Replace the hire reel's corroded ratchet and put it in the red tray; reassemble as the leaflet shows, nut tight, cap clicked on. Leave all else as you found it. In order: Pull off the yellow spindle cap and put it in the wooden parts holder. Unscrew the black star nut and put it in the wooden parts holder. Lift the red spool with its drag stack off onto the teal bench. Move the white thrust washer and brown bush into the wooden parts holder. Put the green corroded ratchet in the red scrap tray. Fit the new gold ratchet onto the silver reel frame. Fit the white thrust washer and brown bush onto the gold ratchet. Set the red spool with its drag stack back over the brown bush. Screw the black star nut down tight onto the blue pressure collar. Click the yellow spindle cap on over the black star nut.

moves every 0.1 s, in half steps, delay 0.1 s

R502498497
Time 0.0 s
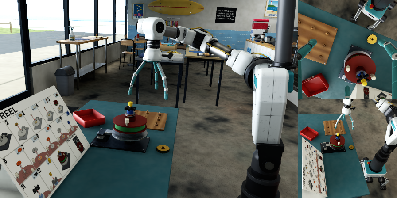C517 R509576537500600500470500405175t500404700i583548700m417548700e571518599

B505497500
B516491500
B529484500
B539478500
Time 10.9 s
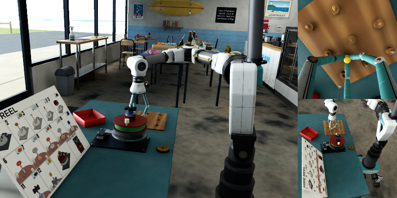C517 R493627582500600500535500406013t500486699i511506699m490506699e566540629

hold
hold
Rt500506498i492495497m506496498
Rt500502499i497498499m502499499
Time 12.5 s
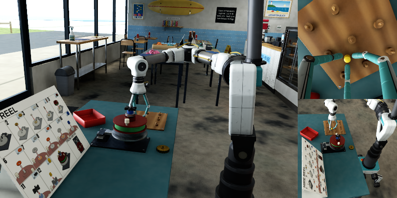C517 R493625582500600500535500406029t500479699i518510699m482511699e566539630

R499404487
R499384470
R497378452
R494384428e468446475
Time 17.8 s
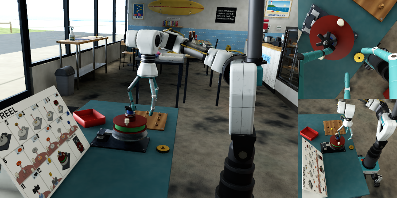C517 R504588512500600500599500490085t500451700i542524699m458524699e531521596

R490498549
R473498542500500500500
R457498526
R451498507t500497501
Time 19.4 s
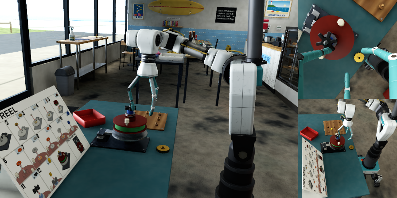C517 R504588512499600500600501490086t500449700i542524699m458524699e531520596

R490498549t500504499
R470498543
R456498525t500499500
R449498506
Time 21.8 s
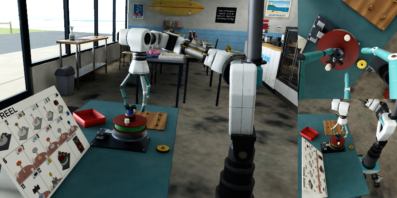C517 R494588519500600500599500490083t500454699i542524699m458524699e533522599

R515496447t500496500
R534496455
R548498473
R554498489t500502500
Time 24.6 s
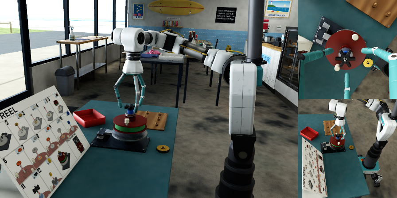C517 R488587517500600499598500482085t500451700i542524699m458524699e530522595

hold
Rt500503499i498499500m503499500
Rt500508499i493496500m507496500
Rt500512500i490494500m510494500
Rt500512500i490494500m510494500
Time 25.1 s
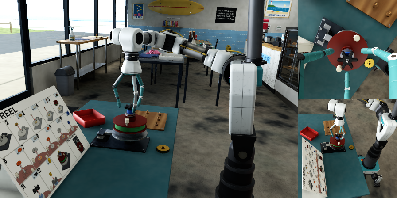C517 R487587517500600499598500482078t500455699i540523699m461523699e530522594

Rt500512500i490494500m510494500
Rt500512500i490494500m510494500
Rt500511500i490494500m511494500
Rt500511500i490494500m511494500
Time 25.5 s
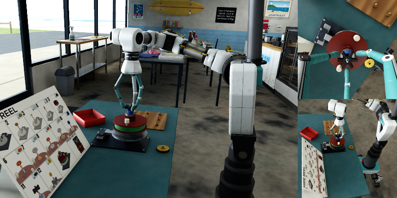C517 R487587517500600499598500482047t500471699i527515699m474515700e530522594

Rt500512500i490494500m511494500
Rt500501500i494497500m505497500
Rt500505498i493496498m507495497
Rt500513495i484491494m516490493
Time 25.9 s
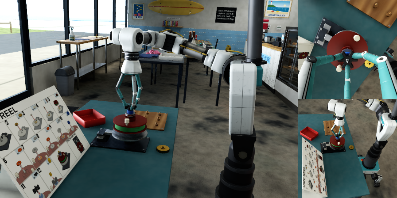C517 R487587517500600499598500482025t500482700i517510700m484510700e530522594

Rt500521492i476487489m525486488
Rm523487490
R501498498502494501500t500518494i476486490m524486490
R501498498502456501500
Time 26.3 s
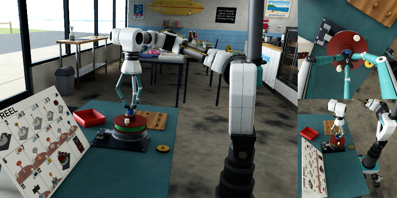C517 R487587517500600500598500482018t500485697i514509698m487508698e530522594

R502496497500412500500i477486490
R501498496500380500500
R501498496500368500500
R501498498500366500500
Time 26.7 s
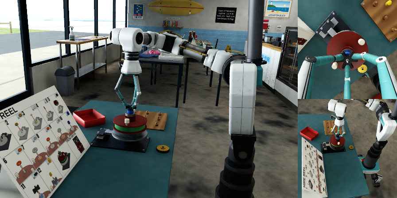C517 R487587517500600500597500523018t500485698i514509698m487508698e529524594

R501498498500366500500
R501498498500366500500
R502498497500364500500e499512502
R502496497500364500500
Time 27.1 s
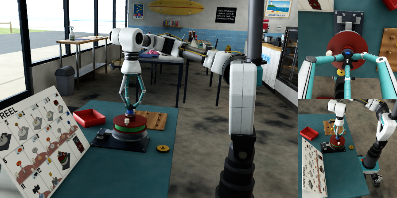C517 R487587517500600500551500586017t500485698i514509698m488507698e528527594

R501498498500372500500i478485490m521488491
R501498498499410502500
hold
hold
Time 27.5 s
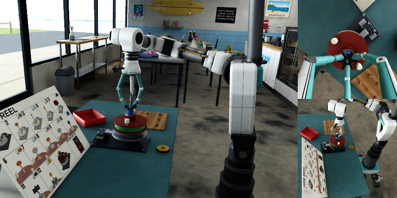C517 R487587517500600500479500598017t500485698i514509698m489507698e528529594

Rt500512497i485489494m514493495
Rm514492494
R500496497m515492494
R500482497
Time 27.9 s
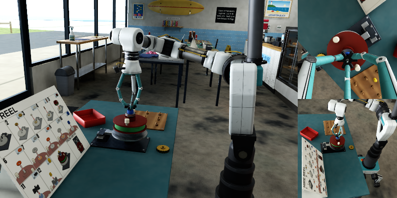C517 R487587517500600499473501596018t500484698i514508699m488507699e528529594

R501464498
R503444502502504501500
R506434512502510501500t500513496
R512440538502520501500e532450527
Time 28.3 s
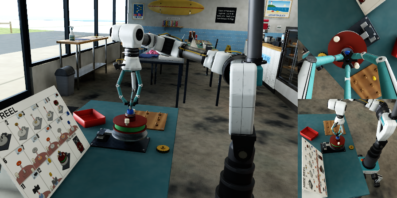C517 R487581517500600500474500597019t500484699i515508699m488508699e529525594

R521456568501528498500e551456553
R527480597500534500500e568476577
R533500616498538499500e576502587
R535516625500542500500
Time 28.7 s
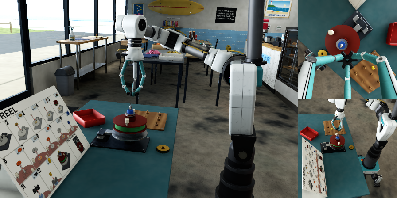C517 R489574527499600500488500599019t500484699i515508699m488508699e536519601

R536528626501544498500
R534544619501544498500
R531560612501542498500
R526580599501542498500
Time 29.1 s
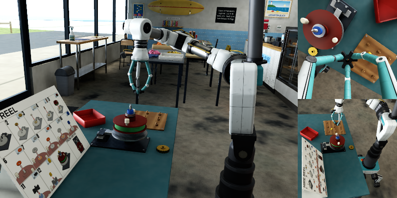C517 R495579550500600500514501599019t500484699i515508699m488508699e551523617

R523598582501542498500
R518612561503544500500e555552541
R514620546502544501500m515490494e546552532
R511620530502540501500e533560523
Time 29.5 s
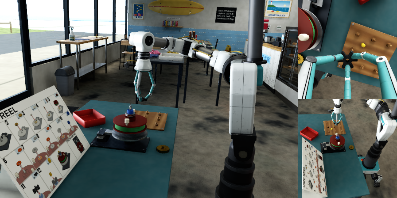C517 R499595566500600500539500592019t500484699i515508699m488508699e562532627

R507612517500536500500
R505592506500530500500
R502568501500522500500
R501536498
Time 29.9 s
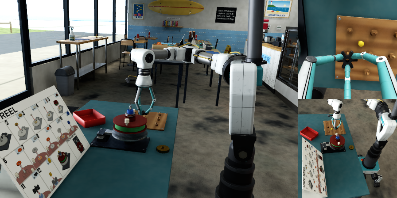C517 R500615570500600500558500581019t500484699i515508699m487508699e566542629

R501514498
hold
hold
hold
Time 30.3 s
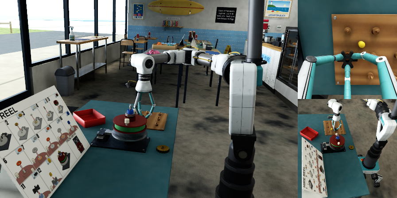C517 R500620570500600500563500578019t500484699i515508699m487508699e566544630

hold
R501498498
R501502498
R501506498
R501508498
R501508498i485491494m515489493
R502510497
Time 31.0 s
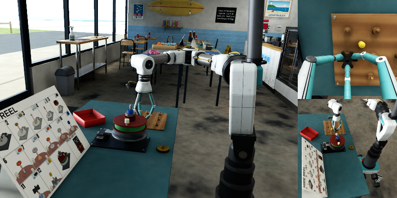C517 R500622570500600500562500578019t500484699i515508699m487508699e566544630

R502510497
R502510497
R500508497
R500508497
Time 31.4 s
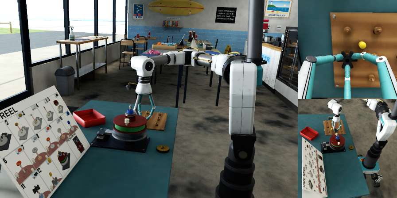C517 R501624570500600500563500578019t500484699i514508699m487507699e566545630

hold
hold
hold
Rt501510497i489493496m511492495
Rt500503499i496498499m504497499
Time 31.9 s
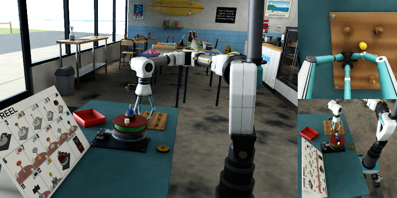C517 R500625570500600500562500578019t500484699i514508699m487507699e566546630

Rt500499500i501500500m499500500
Rt500499500i501500500m499501500
Rt500498500i502501500m498501500
Rt500498500i502502500m499501500
